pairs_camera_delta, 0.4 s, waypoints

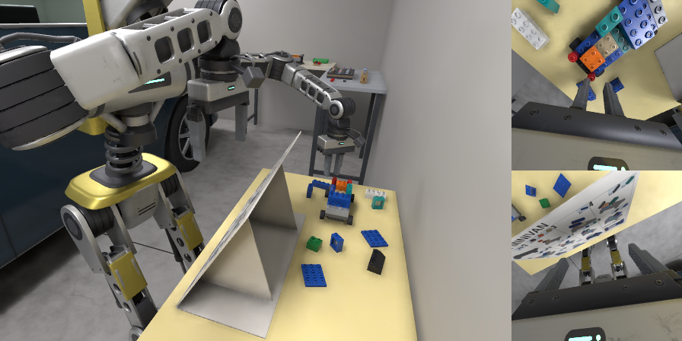R -64 -50 560, -3 89 45, -55 37 -75, 110. L 247 3 969, -3 89 46, -94 13 -31, 25. Base. Camera 532, 3 -89 -45

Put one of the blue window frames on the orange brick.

R: position x=+0 y=+0 z=+0 | L: position x=-53 y=+7 z=+6 rotation rx=-0.7 ry=+25.5 rz=+12.8 grip=+11 | base forward=+0 left=+0 turn_left=+0.0
